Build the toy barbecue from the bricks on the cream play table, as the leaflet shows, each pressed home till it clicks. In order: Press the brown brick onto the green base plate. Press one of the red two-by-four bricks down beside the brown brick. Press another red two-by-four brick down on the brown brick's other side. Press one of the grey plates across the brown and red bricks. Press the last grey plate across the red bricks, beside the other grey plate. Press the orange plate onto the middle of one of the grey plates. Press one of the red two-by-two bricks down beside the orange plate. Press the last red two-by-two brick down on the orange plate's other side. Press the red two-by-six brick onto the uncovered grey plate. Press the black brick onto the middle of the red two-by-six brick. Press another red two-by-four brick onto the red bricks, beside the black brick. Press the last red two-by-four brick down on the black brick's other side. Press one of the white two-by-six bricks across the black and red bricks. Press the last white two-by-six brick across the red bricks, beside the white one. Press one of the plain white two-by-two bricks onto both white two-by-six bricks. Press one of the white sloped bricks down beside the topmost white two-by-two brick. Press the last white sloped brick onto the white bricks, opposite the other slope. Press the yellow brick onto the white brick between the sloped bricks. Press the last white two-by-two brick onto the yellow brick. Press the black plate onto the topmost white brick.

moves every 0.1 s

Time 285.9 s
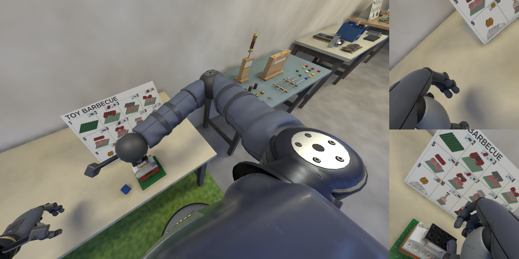C553 R447620309500600500439501579011t518528606i518565608m506543574r490540565l479539559e519566347 L388635255500600500555500416050t515486624i524421625m506421625r490459566l479461559e386561159 E463553

R508493504500496500500t498488502i498513500r500500501
R519485509500492500500t497486509i497520512
R534479517500483500500t498483516i498524518
R546476524500474500500t499475515i499524513e584474514
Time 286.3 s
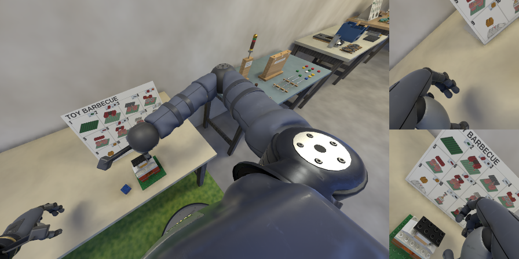C553 R456614313501600500428501570038t515513616i514588621m506543574r490540566l479539559e533561351 L388636255500600500555500416050t515486624i524421625m506421625r490459566l479461559e387561160 E463553

R552476527499468500500t500475507i501516503
R552477526499467500500t501485501i501509499
R546480523500471501500t500493499
R538485519500477501500
